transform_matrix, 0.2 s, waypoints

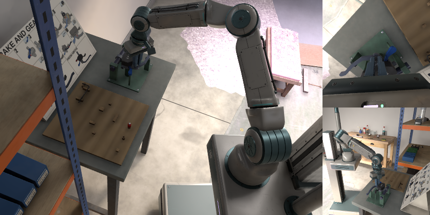R 449 -453 954, 2 -1 -100, 83 56 1, 7. Base. Camera 512 424 1861, -14 -58 -80, -99 4 14
matrix: -0.556 0.831 0.017 0.449 0.831 0.556 -0.011 -0.453 -0.019 0.008 -1.000 0.954; gripper: 0.007
base: 0.000 0.000 0.000

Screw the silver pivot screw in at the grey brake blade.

matrix: -0.041 0.999 0.002 0.445 0.999 0.041 -0.002 -0.452 -0.002 0.001 -1.000 0.953; gripper: 0.000
